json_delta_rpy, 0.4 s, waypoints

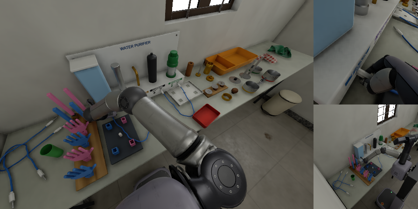R 594 55 26, 48 24 -84, -1 -96 -27, 0, tips 8 38 101, 15 42 102, 5 39 51, -8 36 47. Base. Head -29 53. Camera 119 -36 623, 53 -29 -80, -48 -87 0

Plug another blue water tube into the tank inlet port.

{"arm": {"position": {"x": -9.9, "y": -6.0, "z": 17.5}, "rotation": {"roll": 0.0, "pitch": -0.6, "yaw": -0.4}, "grip": 0.24, "thumb": {"thumb_x": 5.0, "thumb_y": -20.5, "thumb_z": 4.0}, "index": {"index_x": -2.3, "index_y": 18.7, "index_z": 2.9}, "middle": {"middle_x": 0.1, "middle_y": -2.2, "middle_z": 9.9}, "ring": {"ring_x": 0.1, "ring_y": -1.8, "ring_z": 10.2}}, "base": {"forward": -0.2, "left": 0.0, "turn_left": 0.0}, "head": {"pan": -0.2, "tilt": 0.0}}
